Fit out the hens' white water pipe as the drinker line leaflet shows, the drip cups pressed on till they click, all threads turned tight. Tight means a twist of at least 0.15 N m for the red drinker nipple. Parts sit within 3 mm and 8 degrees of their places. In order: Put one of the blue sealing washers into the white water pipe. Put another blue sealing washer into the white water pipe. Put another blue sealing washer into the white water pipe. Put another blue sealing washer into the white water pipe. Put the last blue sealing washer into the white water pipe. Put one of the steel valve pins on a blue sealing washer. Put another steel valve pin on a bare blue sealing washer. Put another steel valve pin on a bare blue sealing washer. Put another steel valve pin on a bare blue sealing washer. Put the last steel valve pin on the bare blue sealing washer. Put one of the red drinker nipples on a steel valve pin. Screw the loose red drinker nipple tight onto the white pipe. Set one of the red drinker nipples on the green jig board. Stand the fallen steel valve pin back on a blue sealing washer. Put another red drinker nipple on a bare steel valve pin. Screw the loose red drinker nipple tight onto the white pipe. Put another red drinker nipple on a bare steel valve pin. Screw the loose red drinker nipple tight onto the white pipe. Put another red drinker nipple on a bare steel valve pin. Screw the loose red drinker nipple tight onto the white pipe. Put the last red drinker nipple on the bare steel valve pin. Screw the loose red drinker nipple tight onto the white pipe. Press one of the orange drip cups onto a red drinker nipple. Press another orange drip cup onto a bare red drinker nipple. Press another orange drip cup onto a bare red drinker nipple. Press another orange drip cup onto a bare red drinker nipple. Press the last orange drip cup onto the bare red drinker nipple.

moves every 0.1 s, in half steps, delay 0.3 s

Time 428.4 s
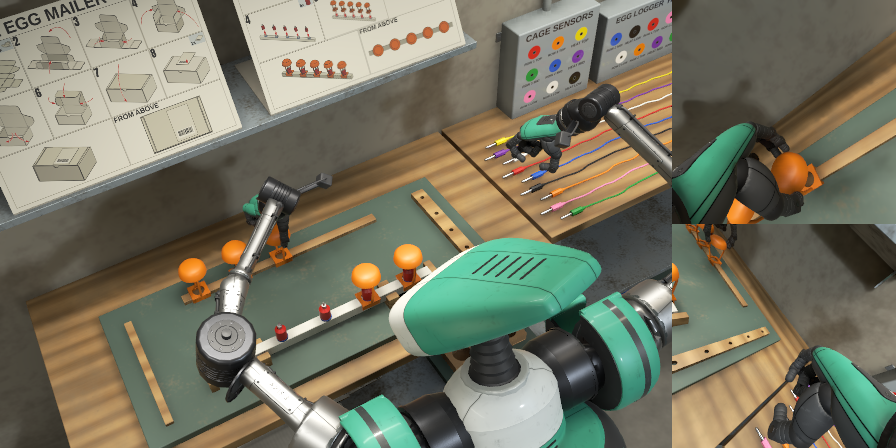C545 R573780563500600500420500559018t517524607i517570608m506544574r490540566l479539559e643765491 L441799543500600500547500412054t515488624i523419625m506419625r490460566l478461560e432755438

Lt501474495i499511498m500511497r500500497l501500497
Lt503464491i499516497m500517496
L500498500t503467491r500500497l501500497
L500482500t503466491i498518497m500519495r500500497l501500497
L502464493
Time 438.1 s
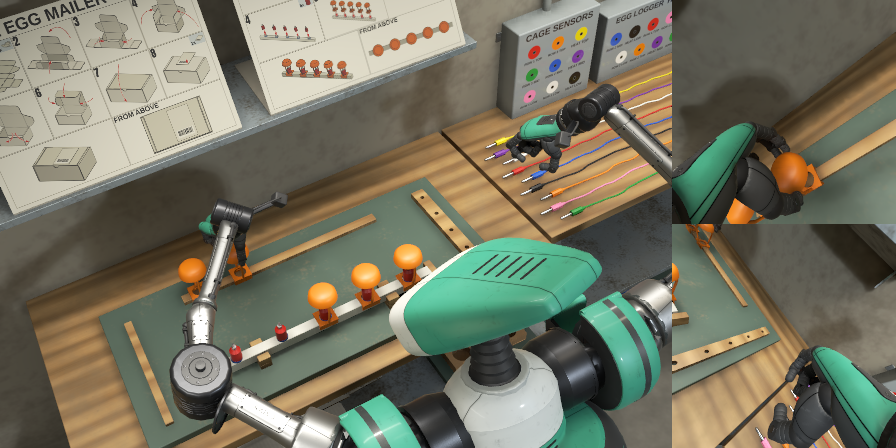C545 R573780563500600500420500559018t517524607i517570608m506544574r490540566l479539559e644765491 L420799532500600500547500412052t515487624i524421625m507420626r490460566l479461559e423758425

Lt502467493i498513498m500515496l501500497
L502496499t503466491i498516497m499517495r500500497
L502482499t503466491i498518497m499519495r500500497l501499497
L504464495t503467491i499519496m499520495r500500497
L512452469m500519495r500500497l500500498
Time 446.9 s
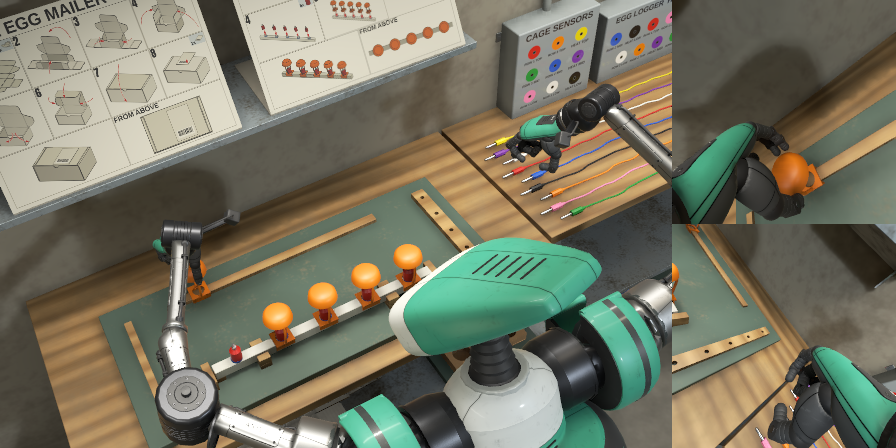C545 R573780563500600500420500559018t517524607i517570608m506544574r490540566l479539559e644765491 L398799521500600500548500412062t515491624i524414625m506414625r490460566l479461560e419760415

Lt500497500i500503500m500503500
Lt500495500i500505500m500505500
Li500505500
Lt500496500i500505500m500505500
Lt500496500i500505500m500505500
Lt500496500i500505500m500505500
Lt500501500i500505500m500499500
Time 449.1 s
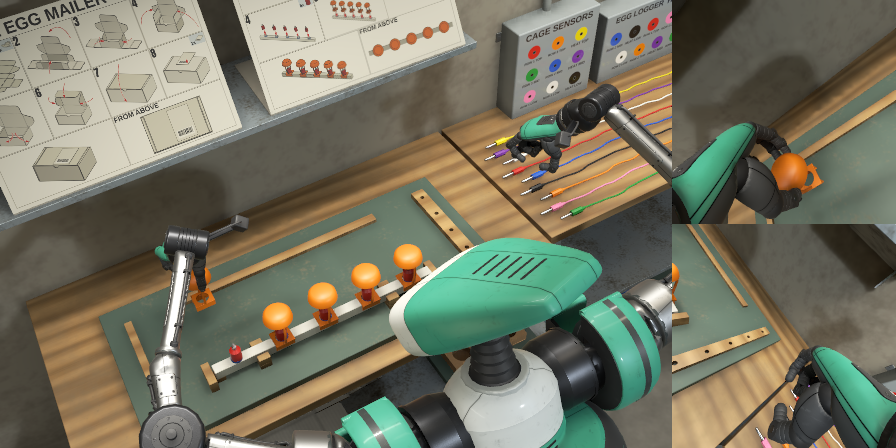C545 R573780562500600500420500559018t517524607i517570608m506544574r490540566l479539559e644765491 L407783501499600500548501412044t515483624i524424625m506423625r490459557l479460552e416758397

L541478407
L529498429r500498499l500499500
L519512456
L509514481
L502506493
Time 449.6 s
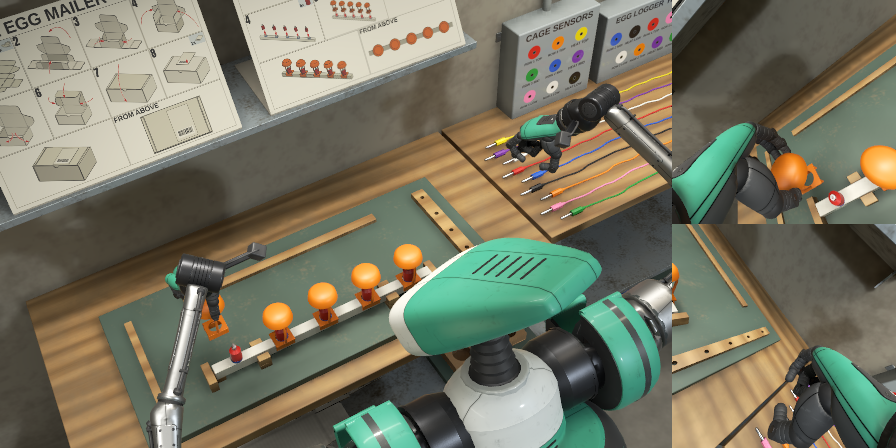C545 R573780563500600500420500559018t517524607i517570608m506544574r490540566l479539559e644765491 L418776477499600501548501412044t515483624i524424625m506423625r490459556l478459551e418762377

hold
hold
L513508510496500498500
L523520518493500498500
L523536521492500499500
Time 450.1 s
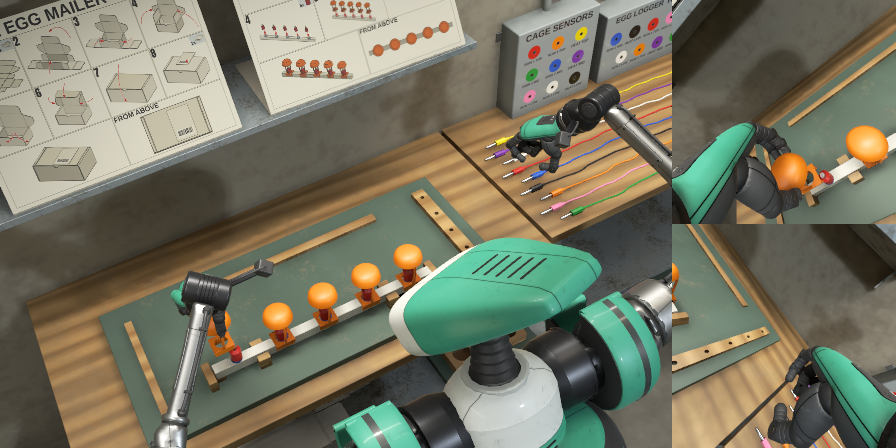C545 R573780563500600500420500559018t517524607i517570608m506544574r490540566l479539559e644765491 L420778471500600500547500412044t515483624i524424625m506423625r490457556l478458551e419764372

L515546514494498499500
L506546505
L502542499
L500532497
L502524499
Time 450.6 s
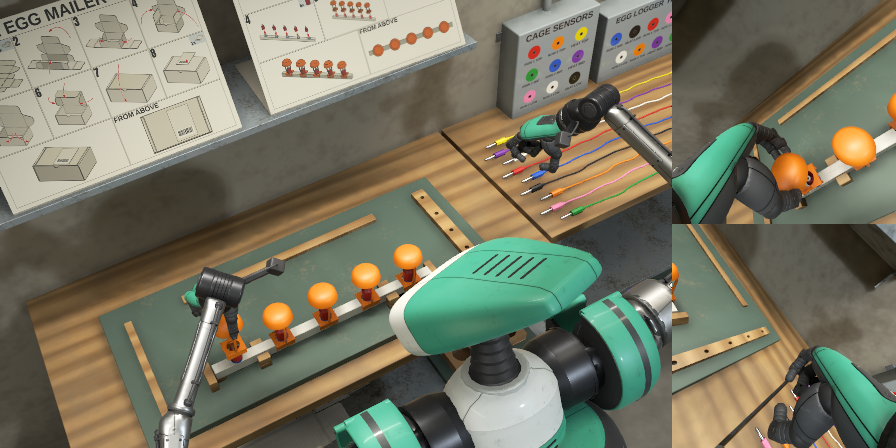C545 R573780563500600500420500559018t517524607i517570608m506544574r490540566l479539559e644765491 L424785474501600495548495412045t515484624i524424625m505423625r490457556l478458551e418763376

L500522500
L500522500
L499514498
hold
hold
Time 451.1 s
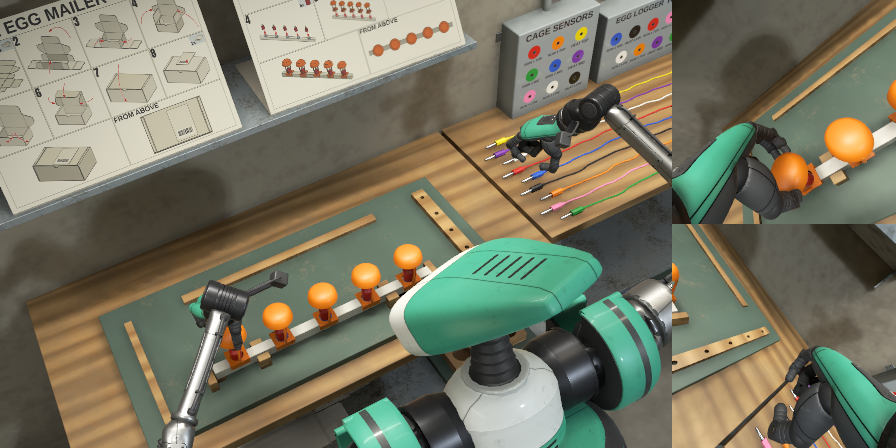C545 R573780563500600500420500559018t517524607i517570608m506544574r490540566l479539559e644765491 L424793474501600495548495412047t515485624i524423625m505423625r490457556l478458551e418766374

hold
L500504500
L503498500
L501498502
L500498503
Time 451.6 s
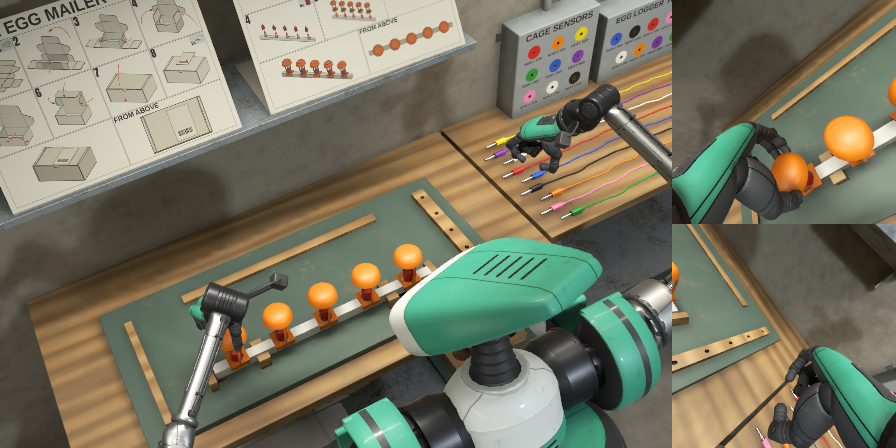C545 R573780562500600500420500559018t517524607i517570608m506544574r490540566l479539559e644765491 L424793474501600496548495412047t515485624i524423625m505423625r490457556l478458551e418766374

L498498501
L497500500
L498500497
hold
L500500497
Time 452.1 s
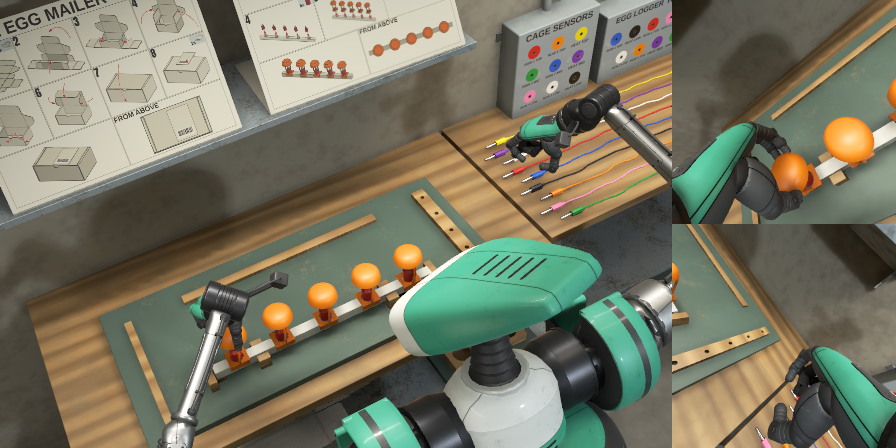C545 R573780562500600500420500559018t517524607i517570608m506544574r490540566l479539559e644765491 L424793474501600495548495412047t515485624i524423625m505423625r490457556l478458551e418766375

hold
L503500498
L504500499
L503500500
L500502500
L500506500
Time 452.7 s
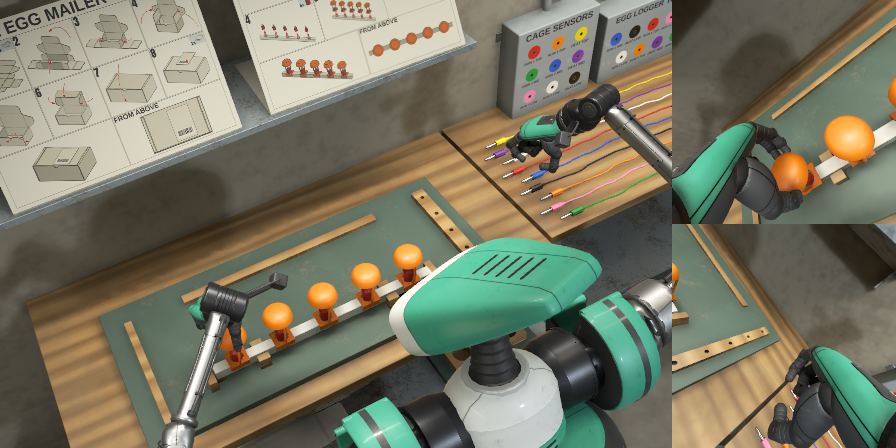C545 R573780563500600500420500559018t517524607i517570608m506544574r490540566l479539559e644765491 L424793474501600495548495412047t515485624i524423625m505423625r490457556l478458551e418766374

L500508500
hold
hold
L500510500
L500516500
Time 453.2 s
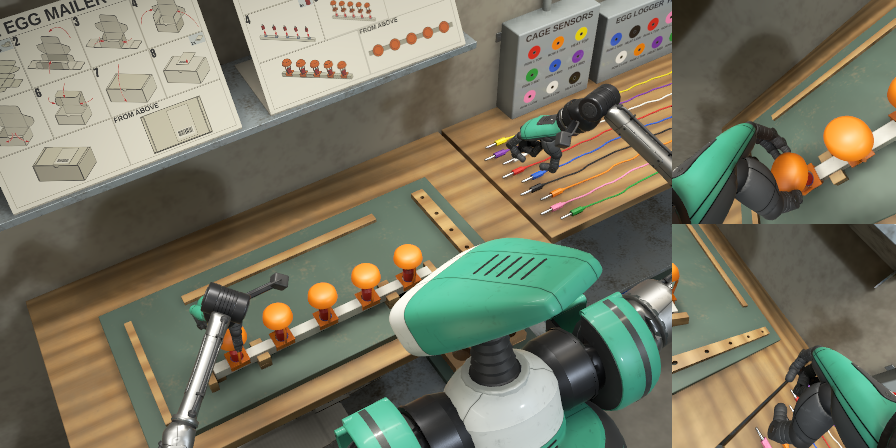C545 R573780562500600500420500559018t517524607i517570608m506544574r490540566l479539559e644765491 L424793474501600496548496412047t515485624i524423625m505423625r490457556l478458551e418766374

L500522500
L499530498
L499534498
L500534500
L498534501
hold
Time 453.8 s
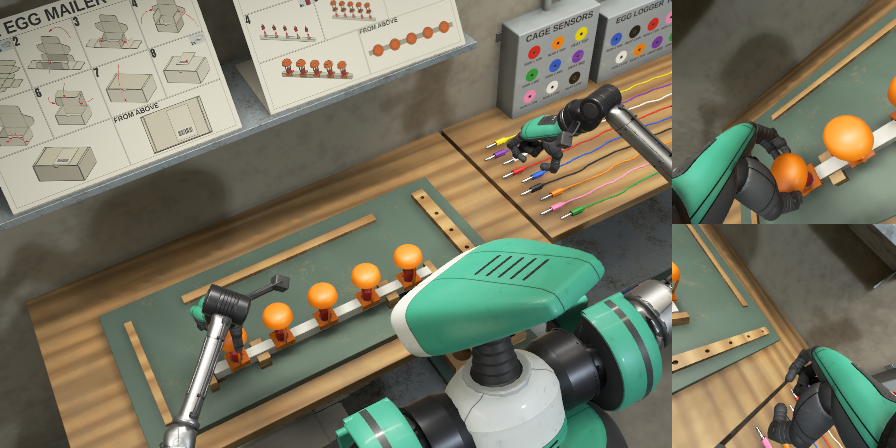C545 R573780562500600500420500559018t517524607i517570608m506544574r490540566l479539559e644765491 L424794474501600497548497413047t515486624i524424625m505423624r490457556l478458551e418767374

L499524498
L499516498
L500508500
L500500500497502500500
L502494499
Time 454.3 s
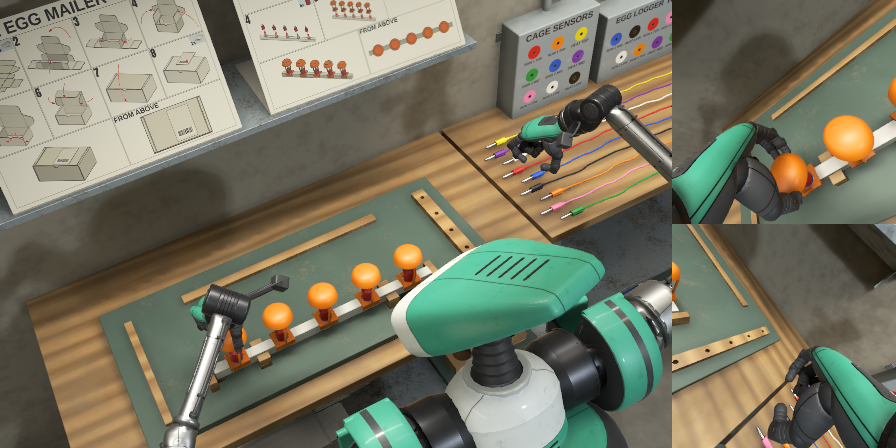C545 R573780562500600500420500559018t517524607i517570608m506544574r490540566l479539559e644765491 L424794474501600496548496413047t514486624i524424625m505423624r490457556l478458551e418767374

L502488499
L502488499
hold
hold
hold
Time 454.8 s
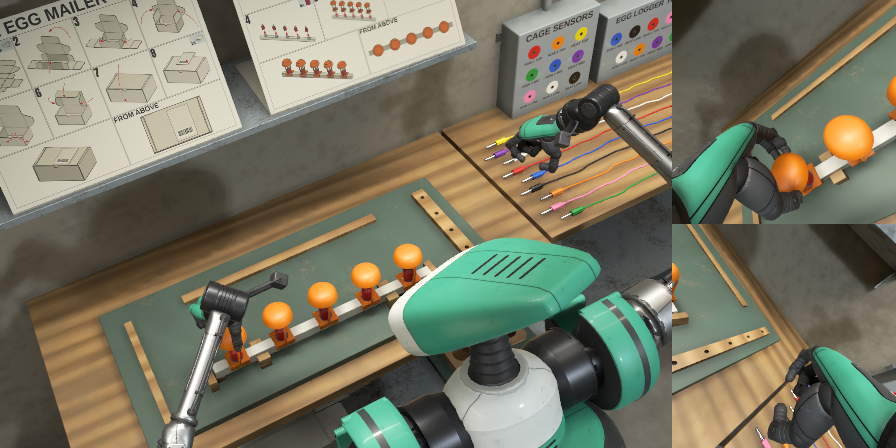C545 R573780563500600500420500559018t517524607i517570608m506544574r490540566l479539559e643765491 L424793474501600495548495412047t515486624i524424625m505423625r490457556l478458551e418766374

L499504498t502472494i499514498m501513497
L499508498t500490499i499505499m500505499
L500508500t500501500i500499500m499500500
Lt500501500m499499500
L502498499t500501500i500498500m500498500
L502496499t500501500i500498500m500498500
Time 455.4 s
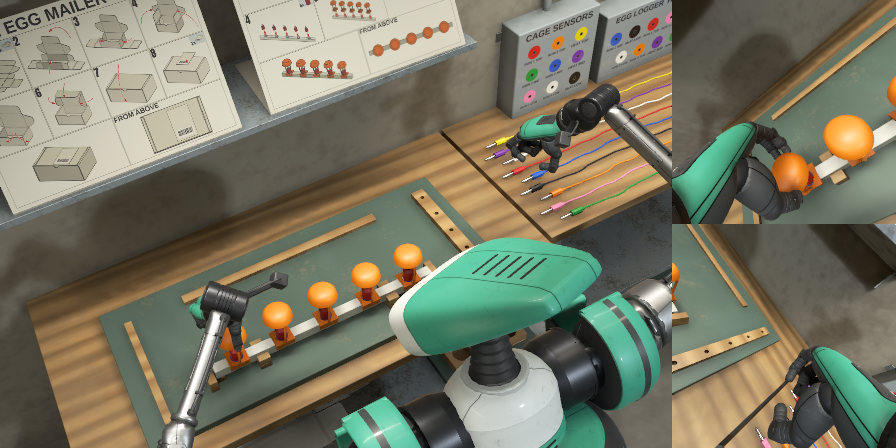C545 R573780563500600500420500559018t517524607i517570608m506544574r490540566l479539559e644765491 L424793474501600495548495412048t515486624i524423625m506423625r490457556l478458551e418766374

L500494500t500506500i500494500m501494500r500501501l500501501
L500490500t500508500i500490500m501489500r500501502l500500503
L496478498t500506500i500492500m501492500r500502506l500501504
L488464497500502500500t500502500m501497500r500501504l501502506
L460460493503518500500r500501506
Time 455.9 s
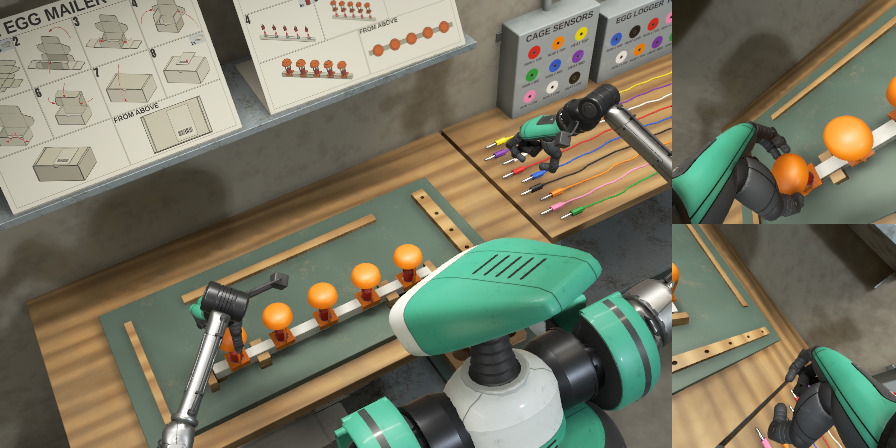C545 R573780562500600500420500559018t517524607i517570608m506544574r490540566l479539559e644765491 L424793474501600495548495412056t515490624i524420625m505419625r490457556l478458551e418766374

L432462488504538499500r500501505l501500502
L414468484504552499500l500500502
L415474486506554501500r500500502
L430482490506544501500r500500501
L450488493504530499500
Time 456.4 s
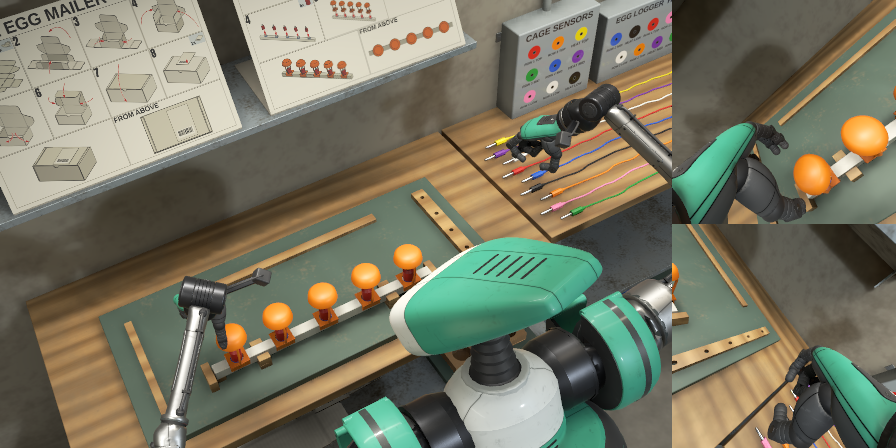C545 R573780563500600500420500559018t517524607i517570608m506544574r490540566l479539559e644765491 L417785473500600496536496407068t515495624i524412625m506412625r490460564l478460558e418766373

L474494495l501501501
L490498497501504502500
hold
hold
hold
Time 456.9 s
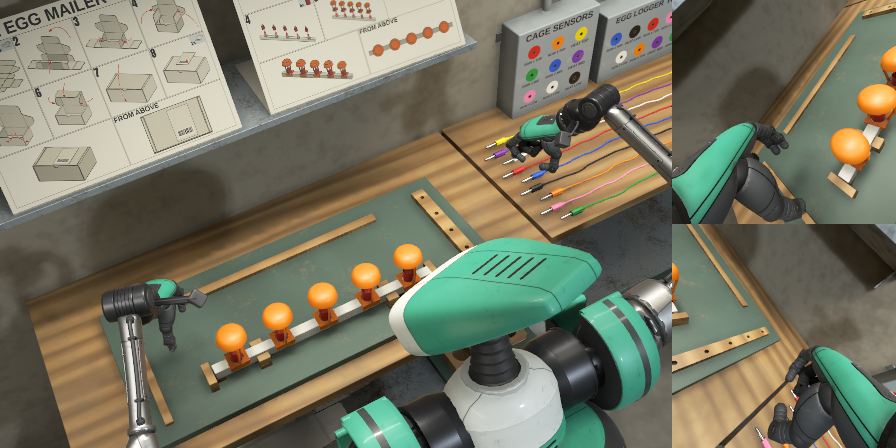C545 R573780563500600500420500559018t517524607i517570608m506544574r490540566l479539559e644765491 L401780471501600500504500400068t515495624i524412625m506412625r490460566l478461559e418767373

hold
hold
hold
hold
hold
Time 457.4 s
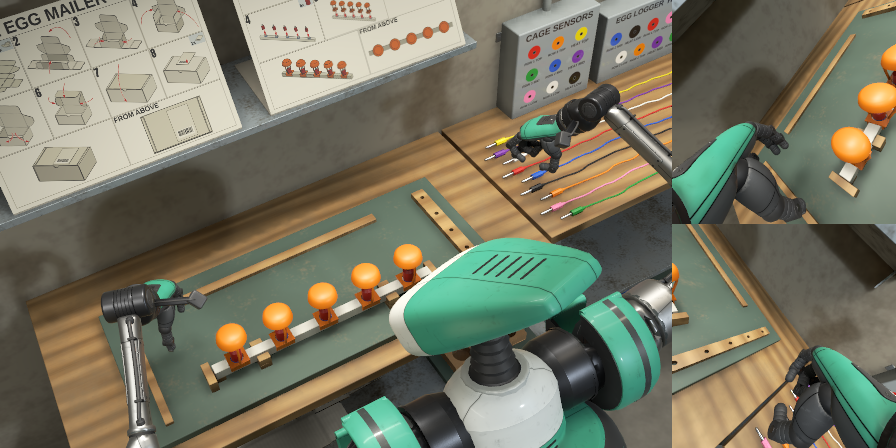C545 R573780563500600500420500559018t517524607i517570608m506544574r490540566l479539559e644765491 L401780471500600500504500400068t515495624i524412625m506412625r490460566l479461560e418767372

hold
hold
hold
hold
hold
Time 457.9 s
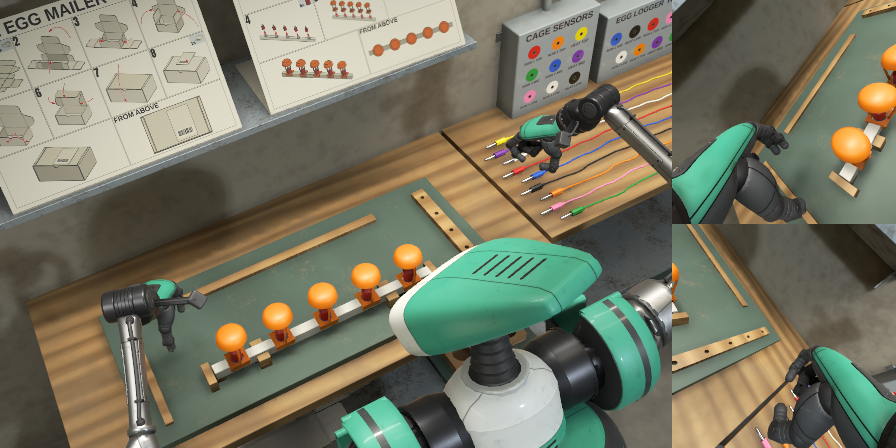C545 R573780563500600500420500559018t517524607i517570608m506544574r490540566l479539559e644765491 L401780471500600500504500400068t515495624i524412625m506412625r490460566l479461560e418767372

done
